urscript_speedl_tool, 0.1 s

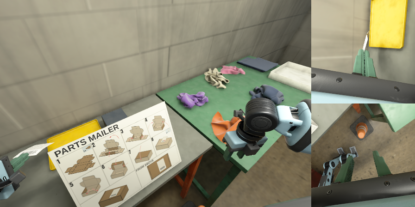R 282 474 269, 1 100 0, 99 -1 16, 43. L -463 464 257, -15 43 89, 8 90 -42, 0. Base. Head -10 40. Camera 634, 0 64 77, 100 0 0

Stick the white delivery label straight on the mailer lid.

speedl(in_tool([0.000, 0.000, 0.000, 0.00, 0.00, 0.00]), a=5) # right
rq_move(155) # right
speedl(in_tool([0.000, 0.000, 0.000, 0.00, 0.00, 0.00]), a=5) # left
rq_move(255) # left
set_base([-0.185, 0.047, 0.53])
set_head([0.00, 0.00])
